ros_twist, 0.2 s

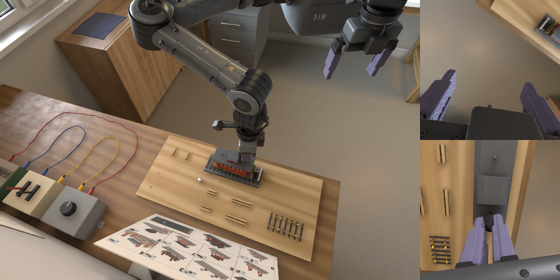R 395 -304 952, 0 0 -100, -99 12 0, 13. L 316 -55 1201, 0 0 -100, 0 -100 0, 94. Base. Camera 773 -367 1611, -56 -7 -83, 1 100 -9

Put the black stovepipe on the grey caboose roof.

right_twist: {linear: {x: 0.001, y: -0.001, z: -0.045}, angular: {x: 0.00, y: 0.00, z: 0.00}}
right_gripper: {position: 0.000}
left_twist: {linear: {x: 0.000, y: 0.000, z: 0.000}, angular: {x: 0.00, y: 0.00, z: 0.00}}
left_gripper: {position: 0.094}
cmd_vel: {linear: {x: 0.000, y: 0.000}, angular: {z: 0.00}}
